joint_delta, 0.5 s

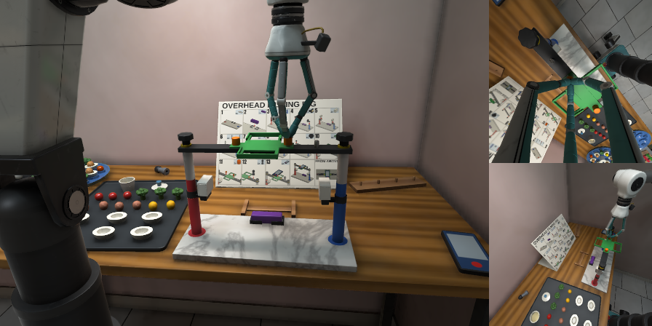R joints 73 94 -71 130 -88 91 108, 294 -357 1078, -1 0 -100, -31 95 0, 0, tips 0 -6 200, 6 3 200, -6 4 200. Torso joints 472. Base. Camera -346 -366 1253, 92 15 -35, 14 -99 -5

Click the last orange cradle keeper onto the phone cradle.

R485501486496484477495548t500530485i465480479m535480479 B500500500
